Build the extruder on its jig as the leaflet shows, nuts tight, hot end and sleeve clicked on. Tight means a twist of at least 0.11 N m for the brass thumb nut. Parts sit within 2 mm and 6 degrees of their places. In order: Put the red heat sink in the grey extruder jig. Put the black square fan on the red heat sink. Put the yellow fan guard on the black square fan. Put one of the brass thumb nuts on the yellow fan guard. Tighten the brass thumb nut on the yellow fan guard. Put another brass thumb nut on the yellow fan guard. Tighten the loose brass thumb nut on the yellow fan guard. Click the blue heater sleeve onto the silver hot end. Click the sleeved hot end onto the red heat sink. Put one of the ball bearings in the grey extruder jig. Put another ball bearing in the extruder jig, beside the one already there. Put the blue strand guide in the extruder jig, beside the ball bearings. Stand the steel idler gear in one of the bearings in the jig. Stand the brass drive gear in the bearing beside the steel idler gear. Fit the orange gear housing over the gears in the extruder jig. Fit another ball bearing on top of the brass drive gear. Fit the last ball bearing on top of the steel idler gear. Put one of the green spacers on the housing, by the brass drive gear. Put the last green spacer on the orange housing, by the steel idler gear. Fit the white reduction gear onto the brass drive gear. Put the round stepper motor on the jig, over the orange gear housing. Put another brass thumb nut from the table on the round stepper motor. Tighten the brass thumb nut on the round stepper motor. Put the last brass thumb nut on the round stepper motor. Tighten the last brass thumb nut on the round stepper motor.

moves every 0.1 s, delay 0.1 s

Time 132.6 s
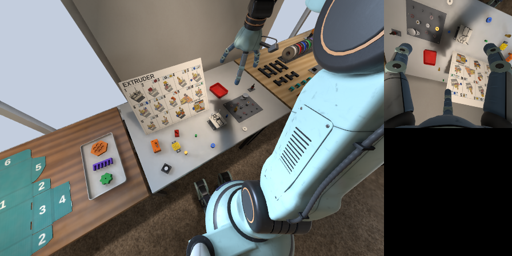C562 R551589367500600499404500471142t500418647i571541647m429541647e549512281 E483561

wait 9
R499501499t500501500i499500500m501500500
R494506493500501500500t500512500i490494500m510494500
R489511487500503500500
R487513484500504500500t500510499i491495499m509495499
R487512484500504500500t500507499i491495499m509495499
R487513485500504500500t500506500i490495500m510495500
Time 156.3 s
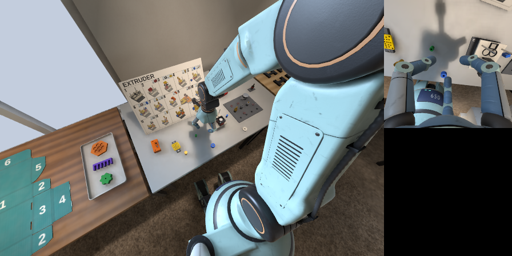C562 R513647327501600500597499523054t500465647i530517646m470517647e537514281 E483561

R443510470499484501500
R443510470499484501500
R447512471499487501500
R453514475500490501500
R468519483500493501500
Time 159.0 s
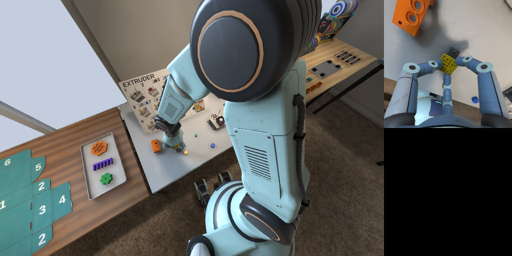C562 R483655310499600500587500550032t500480645i523511646m477511646e523518282 E483561

R549480527
R555486530
R557489531
R558490531
R558490531
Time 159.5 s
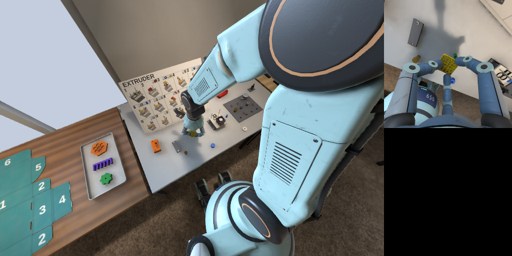C562 R510646325498600500587502550032t500480645i523511646m477511646e538513280 E483561

R558489531
R553490529
R547492526
R536500519
R524507513
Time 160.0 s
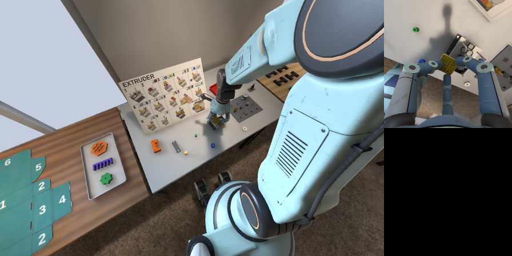C562 R538641340498600500587502550032t500480645i523511646m477511646e545513283 E483561

R512507507
hold
hold
hold
R500501501500500499500
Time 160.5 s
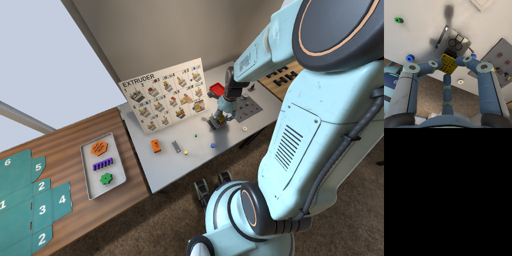C562 R543643342499600500587501550032t500480645i523511646m477511646e546514285 E483561

R500503501500499499500
R500504501499498499500
R501504500
R500504500500500500500
R500505500
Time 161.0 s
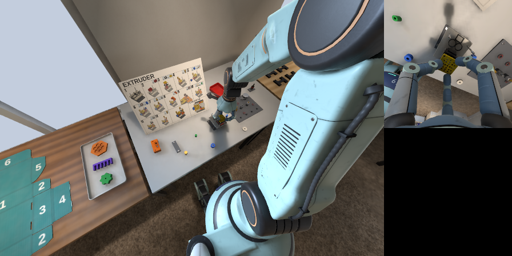C562 R543645342500600499586500551032t500480645i523511646m477511646e546515287 E483561

R500505500
R500505500
R500504500
R500503500
R500502500i491497497
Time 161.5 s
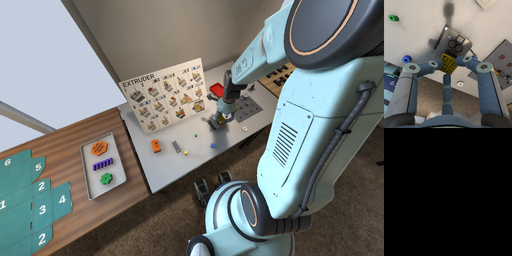C562 R543647342500600500586500551032t500480645i523511646m476510646e546516289 E483561

R500500500
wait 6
Rt500498501i495500499m506500499
Rt500493501i500503500m500503500
Rt500490502i503505501m498505501
Ri504505500m497505500
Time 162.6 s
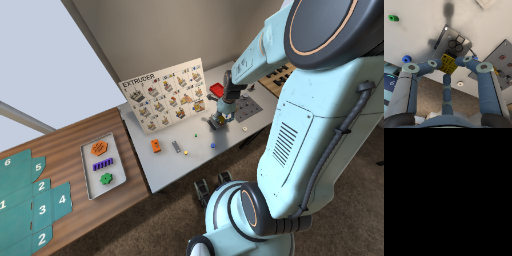C562 R543647342500600499586500551037t500474646i523513646m476512646e546516288 E483561

Rm497505501
Rt500498500i502501500
Rm500501500
Rm500499500
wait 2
R501486504500501500500t500505500i496497500m505497500
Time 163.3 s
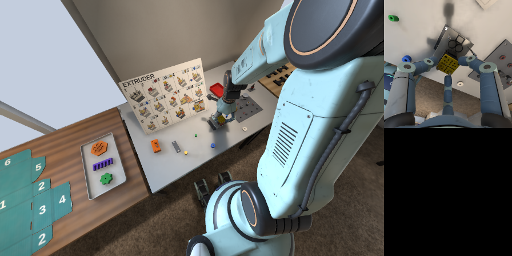C562 R543647342500600499586500551046t500469647i527516647m473515647e546516288 E483561

R504475511499504501500
R512482530498513503500t500505500i496497500m505497500
R519498550496523505500t500505500i496498500m505497500
R520508562496529507500i496498500
R518510564497533508500t500503499i495498498m505497498
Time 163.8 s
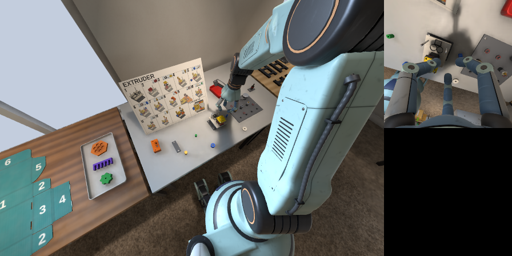C562 R549642362492600496597509522031t500477647i521512647m480511647e550522298 E483561

R509509562498532508500t500501500i498499500m501500500
R499509564500529508500
R486510563501520506500
R474510559501511503500
R463510554
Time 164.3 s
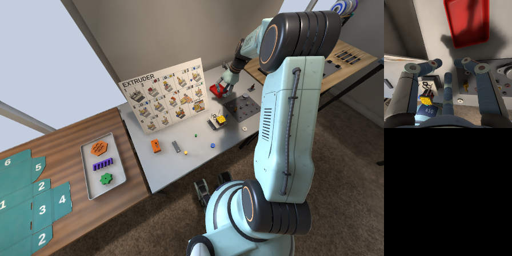C562 R546647395479598499596520479028t500478646i519511647m481511647e553543320 E483561

R455510549
R454510543
R458509536
R468513525
R480516515
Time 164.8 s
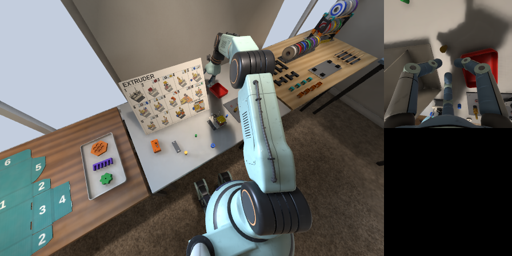C562 R526652416480598499596520478028t500478646i519511647m481511647e544569332 E483561

R489512508
hold
hold
hold
R498506501500501501500
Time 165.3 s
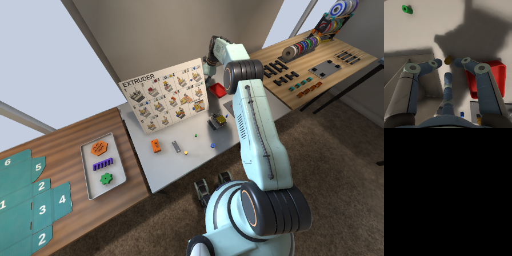C562 R523656418479598500596520479028t500478646i519511647m481511647e543574334 E483561

R496512502
R496514501
R498511500501500500500
R499506500
hold
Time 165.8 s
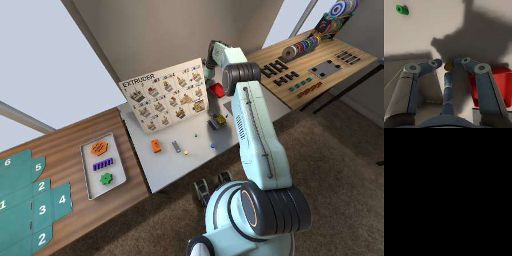C562 R521661418479598501595521478028t500478646i519511647m481511647e543576334 E483561

hold
Rt500505500i496498500m505497500
hold
Rt500505500i496497500m505497500
Rt500505500i496497500m505497500
Rt500505500i496497500m505497500
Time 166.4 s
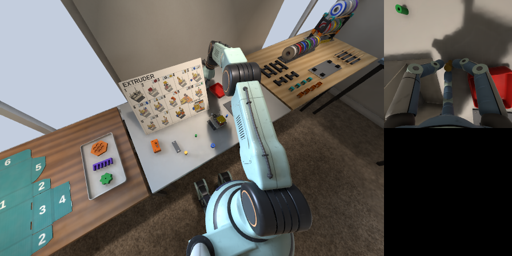C562 R521661418479598501595521478018t500483647i516509647m486508647e543576334 E483561

Rt500505500i495498500m505497500
Rt500501500i499500500m502498499
Rt500504498i495497497m506496496
Rt500507496i491495495m510494494
Rt500509495i488493493m512492492
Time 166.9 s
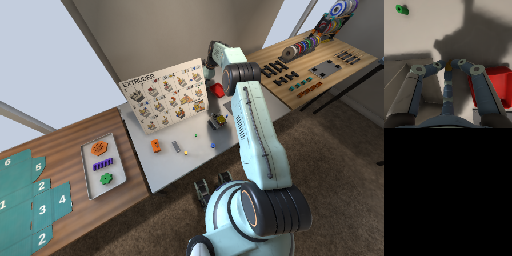C562 R521661418479598501595521478013t500486647i513507647m488507647e543576334 E483561

Ri489494494m512493493
hold
Rt500506497i492496496m508495496
hold
Rm507494496
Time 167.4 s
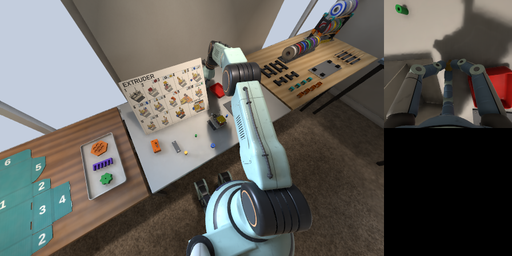C562 R521661418479598501595521478012t500487646i513507646m489507647e543576334 E483561

R500497500
R502484499500498500500
R506468497500494500500
R519456491500483500500
R531450485500470499500
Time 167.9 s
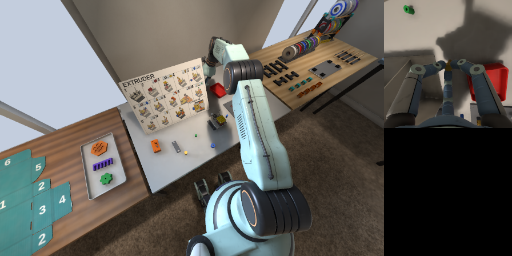C562 R523652417479598500597521485012t500486646i513507646m489507647e544569333 E483561

R538453478499457499500
R538460473499448499500t500507497i491496495m510494495
R533469469499445500500t500508496i489495494m511493494
R527476467499445500500t500509496
R521482465499444499500
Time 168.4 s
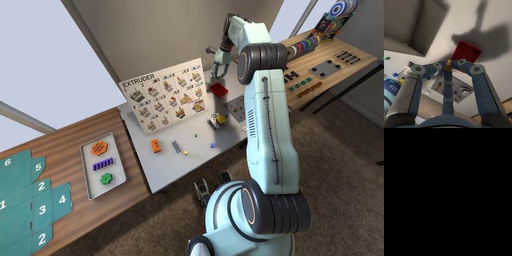C562 R542630404487598484575520563012t500486646i513507646m489507647e550554326 E483561

R516488463499444499500
R509493462499443499500
R504496462500444499500
R500499461500444499500
R497502461499445499500
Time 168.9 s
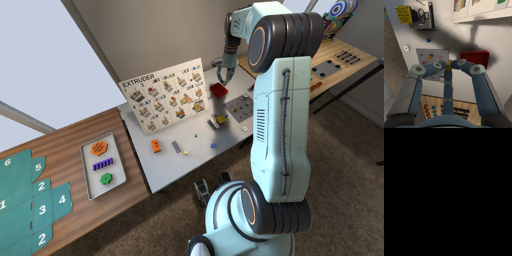C562 R548625384507598482483519597011t500487646i513507646m489507647e546533311 E483561

R494504460499444499500
R493504461500445499500
R493503460500445499500
R493503459499446499500
R492504456499446499500
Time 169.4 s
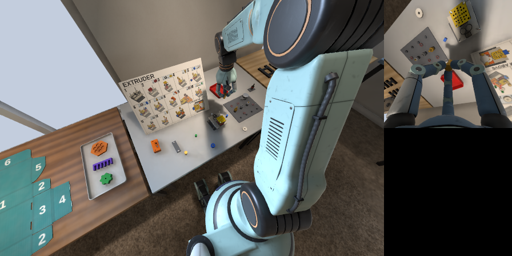C562 R546627363520598498408520534011t500487646i513507646m489507647e543517289 E483561

R492506454500446499500
R492510451500448499500
R492516454499455499500
R494522468499471500500
R497525483499486500500
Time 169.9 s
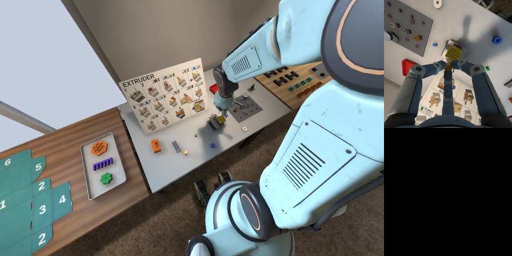C562 R541633339515598516418521447011t500487646i513507646m489507647e545509271 E483561

R499516494499495500500t500507497i491495496m509493495
R500506498t500506497i493496496m507494495
hold
hold
Rm508494496
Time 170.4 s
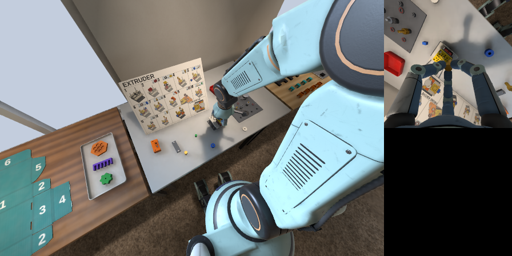C562 R541639336514598516422521441012t500486646i513507646m488507647e545509273 E483561

R501501501
R502502502499500500500
R502503502
R501504501
R500504500
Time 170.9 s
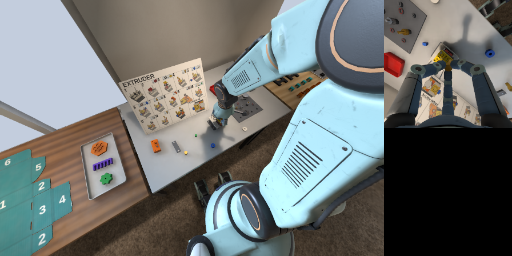C562 R541640337514598516422520441012t500486646i513507646m488507647e544510275 E483561

R500504499
R500504500
R500499500i492495496m509493495
hold
Rt500507497
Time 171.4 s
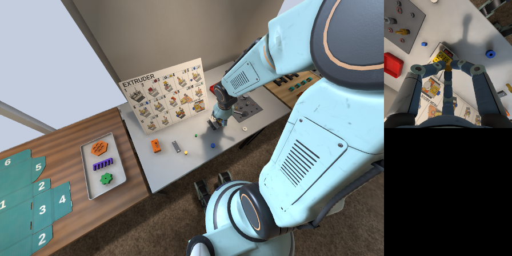C562 R541641337514598515422520441012t500487646i513507646m488507647e544510275 E483561

hold
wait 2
R501500501500515500500
R500500501500531500500
R500500501500537500500i491494496m510492494
R501501501500538500500t500508496i489494495m511492493
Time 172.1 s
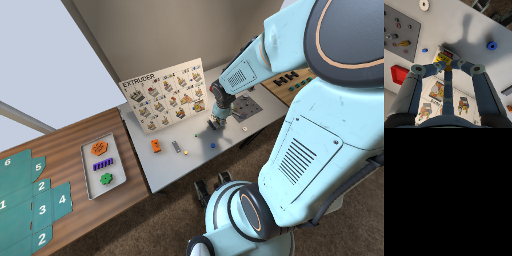C562 R541641337518598510406520472012t500487646i513507646m489507647e543511278 E483561

R501501501500538500500
R501501501500535500500t500506497i492496496m508493495
R501501501500522500500t500502499i497499499m503498499
Rt500499500i501501500m499500500
Rt500497500i502502500m497501500
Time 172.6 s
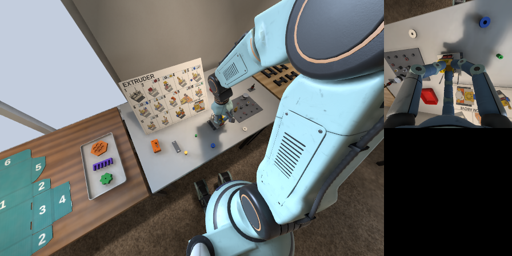C562 R541641337521598500404520519013t500486646i514507647m489508647e542513282 E483561

Rt500496500i503502500m496501500
hold
hold
Ri499500500m498501500
R500500499500497500500t500499500i499500500
R500500499499479503500m499500500
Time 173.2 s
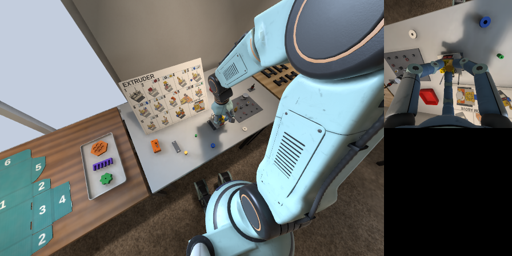C562 R541641337521598500404521518021t500482646i517509647m485510647e542513282 E483561

R501500499498459506500
R501500499498451506500
R501501499497449506500
R501500500495447505500
R501500501494447504500
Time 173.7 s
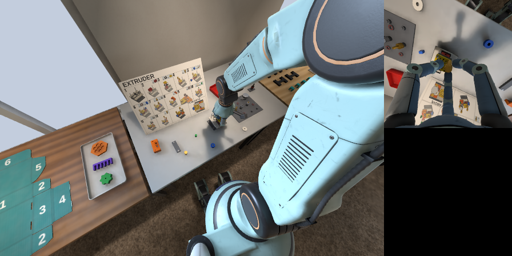C562 R541641337507600507418510444021t500482646i516509647m484510647e545511278 E483561

R501501501494448503500
R501501500494451502500t500504501i495498500m505497500
R500500500496469501500
Rt500505500i495497500m505497500
Rt500506499i495497499m501499499
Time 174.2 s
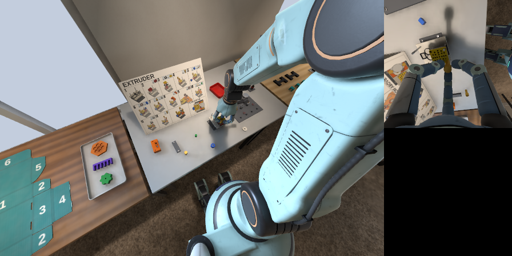C562 R541641337500600500478500402015t500485647i513508647m487508648e546512281 E483561

Rt500503499i498499499m504498498
Rt500505497i494497496m508495495
Rt500507496i492495495m511494494
Rm510494495
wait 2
R500500500500524500500i492496496
R500500500500549500500
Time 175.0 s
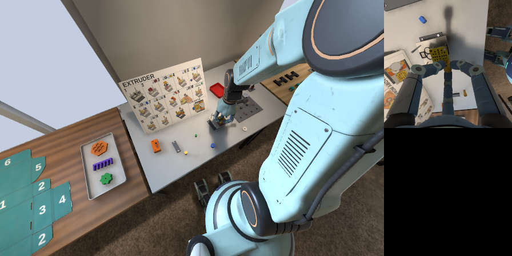C562 R541642337500600500465500406012t500486647i511506646m488508647e546512281 E483561

R501500500500558500500
R501500500500560500500t500508497i490495495m510493495
R500500500500560500500t500508496i489494494m512492493
R500500500500558500500t500508496
R501500500500559501500
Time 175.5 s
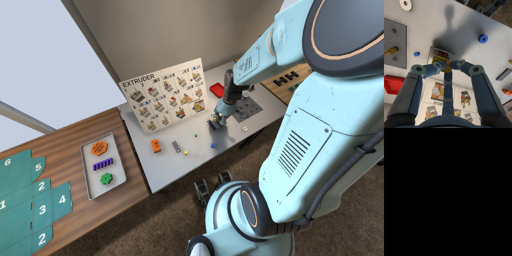C562 R541642337500600500401500489011t500487646i511507646m488508647e546512281 E483561

R501500500500560501500
R500500500500559500500
R500500501500559500500
R501500501500560501500
R501499500500560501500
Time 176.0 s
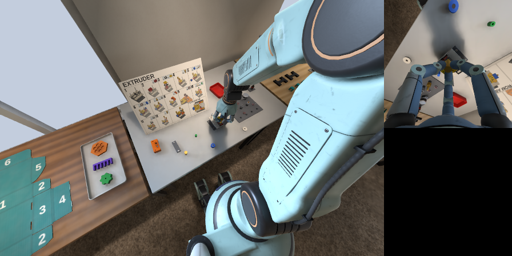C562 R541642337500600500446500584011t500487646i512506646m489508647e546512281 E483561

R501499500500560500500
R501500500499560500500
R501500500500559501500i487495493m510491494
R501499500500560501500
R501499500500559500500
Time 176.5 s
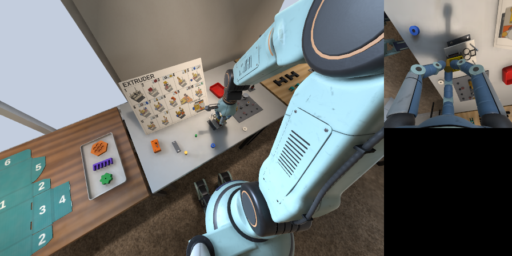C562 R541642337499600500551500586011t500486646i512506646m489507647e546512281 E483561

R501500500500560500500
R501500500500560500500
R501499499500560500500
R501499499500559500500
R501500500500559501500
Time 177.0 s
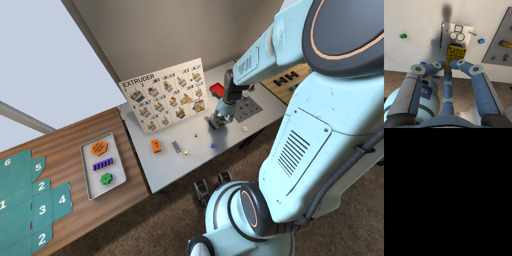C562 R541642337500600500600500492011t500486647i512506646m488507647e546512281 E483561

R501499500500560501500
R500499500500560500500i488497494m511493494
R500500500500560500500
R500499500500554500500t500507497i491497496m509495496
R500499500500533500500t500502499i497499499m503498499
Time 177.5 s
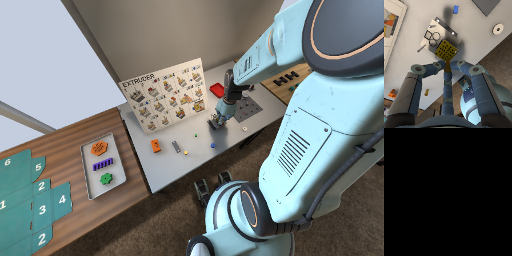C562 R541642337500600500540500408011t500486647i511507646m488507647e546512281 E483561

R500500500500504500500t500499500i501500500m499500500
R500500500500474500500t500496500i503501500m497501500
R500500500500452500500t500496500i503501499m497501499
R500500500500443500500
R500500500500440499500i502501500m498501500
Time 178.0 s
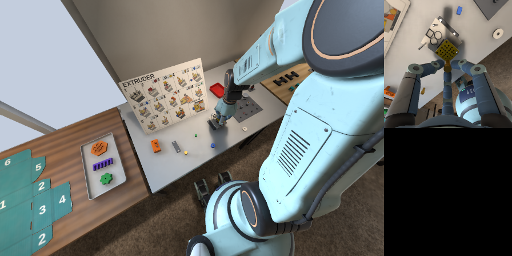C562 R541642337499600500579500439019t500482647i514508646m485508647e546512281 E483561

R500500500500440499500m499501500
R500500500500440500500
R501500500500440500500m500501500
R501500499500441500500
R500500499500441500500
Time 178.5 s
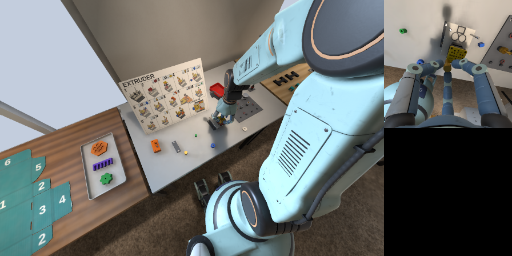C562 R542642337500600500589500545021t500481647i515508646m484509647e546512281 E483561

R500500500500441500500
R500500501500441500500i501501501
R500500500500442500500
R500500500500441500500
R500500500500441499500
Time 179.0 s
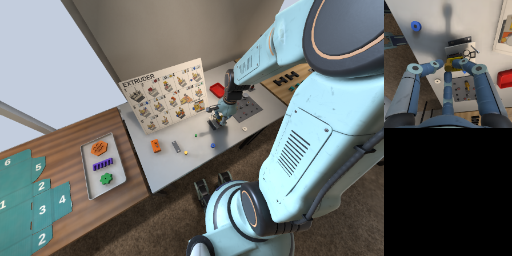C562 R542642337499600500511500599021t500481647i516509647m484509647e546512281 E483561

R500500500500441499500
R499500500500441500500
R500500500500440500500
R500500500500441500500
R500500500500440500500
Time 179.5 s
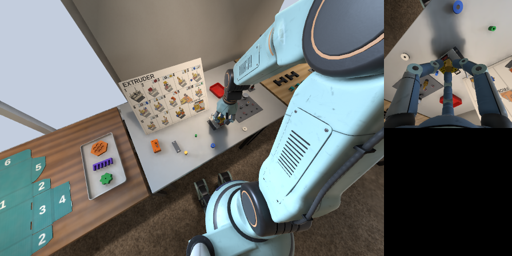C562 R541642337500600500416500554021t500481647i516509647m484509647e546512281 E483561

R500500500500441500500
R500500500500440499500
R500500500501440499500
R500500500500441500500
R500500500500440500500t500505500i495497500m505497500
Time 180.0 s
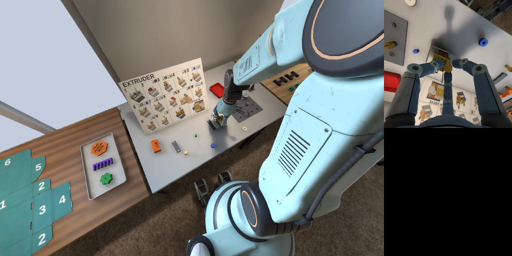C562 R541642337500600500420500440021t500481647i516509647m484509647e546512281 E483561

R500500500500440500500
R500500500500445500500t500505500i495497500m505497500
R500500500500466500500t500506499i494497499m501500499
R500500500500488500500t500503498i496497497m506498497
Rt500506497i492495495m510495495
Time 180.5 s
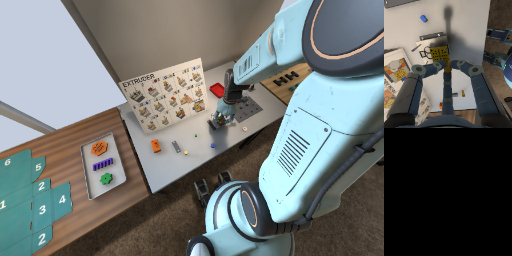C562 R541642337500600499484499401013t500486647i511507648m486507647e546512281 E483561

Ri492494495m511495495
R500500500501504500500t500506497
R500500500500523500500
R500499500500544500500
R501499500500554500500
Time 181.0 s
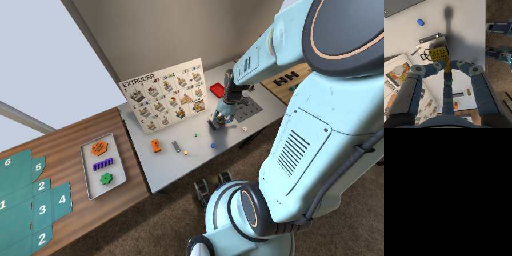C562 R541642337500600500453500412012t500486646i512506647m488507647e546512281 E483561

R501500500500556500500t500507496i490495494m510494494
R500500500500556500500t500508496i489494494m511492494
R500499500500556500500i488494493m512492493
R501499500500556501500
R501499500500557501500
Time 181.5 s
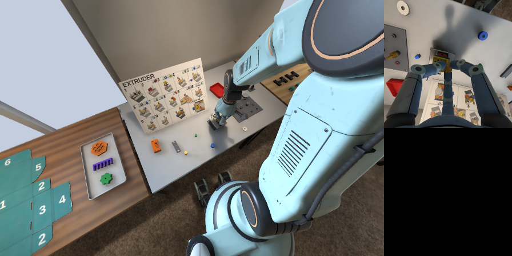C562 R541642337500600500400500497011t500487646i512507647m488507647e546512281 E483561

R500499500500555500500m511492493
R500499500500555500500
R501499500500555500500
R501499500500556501500
R501499500500556501500
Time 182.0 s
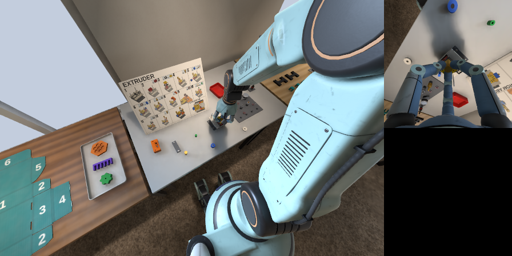C562 R541642337500600500446500584011t500487646i512507647m488507647e546512281 E483561

R501499500500556500500
R501499500499556500500
R501499500500556501500
R501499500500556500500
R501499500500556500500i487495493m509492494
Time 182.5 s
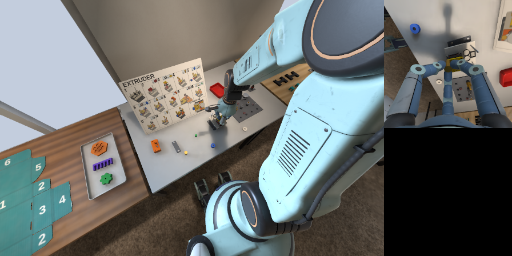C562 R541642337500600500546500589011t500486646i512506647m488507646e546512281 E483561

R501499500500556500500
R501499500500557500500
R501499499500556500500
R501499499500556501500
R501499499500555501500
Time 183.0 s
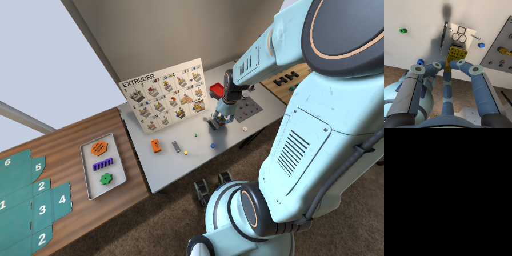C562 R541642337500600500600500505011t500486646i512506646m488506646e546512281 E483561

R501499499500557500500
R501499500500556500500
R500499500500555500500
R500499499500556500500
R500499499500552500500t500507497i492496496m508495496
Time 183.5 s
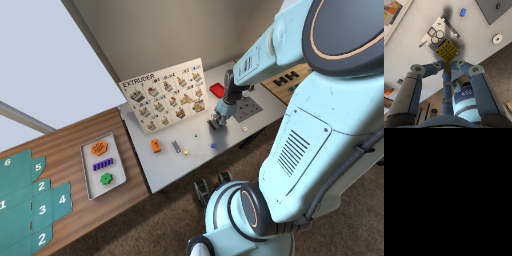C562 R541642337500600500555500416011t500486646i511506646m487505646e546512281 E483561

R500499500500530500500t500502499i497499499m503498499
R500499500500502500500t500499500i501500500m499501500
R500499500500473500500t500497500i503501500m497501500
R500499500500452500500t500497500i503501500
R500500500500442500500m498501500
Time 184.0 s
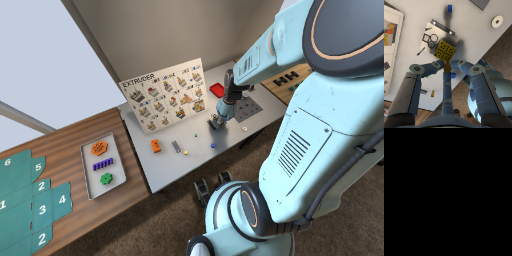C562 R541642337500600500564500423017t500483647i513507647m484507647e546512281 E483561

R500500500500441500500i502502500m499501500
R500500500500440499500m500502500
R500500500500441499500
R500500500500441500500i501500500
R500500500500441500500t500499500i501500500
